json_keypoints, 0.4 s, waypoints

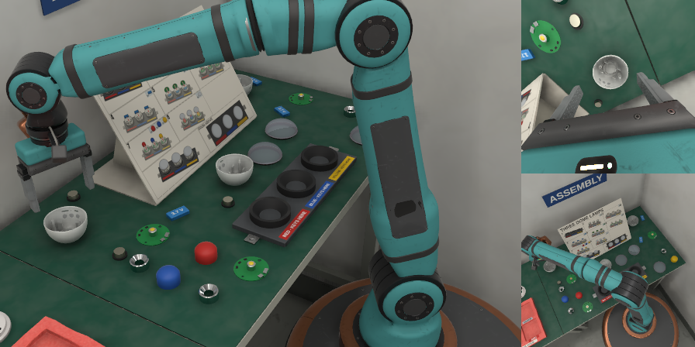R 470 537 903, -1 -1 -100, 1 100 -1, 98. Camera -503 890 1612, 63 -54 -57, -65 -76 0
{"arm": {"points": [471.0, 537.7, 1023.4, 469.8, 477.8, 903.8, 470.7, 595.8, 903.0]}}

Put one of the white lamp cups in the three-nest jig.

{"arm": {"points": [473.4, 540.4, 1003.7, 472.4, 480.9, 884.0, 473.4, 598.9, 883.4]}}
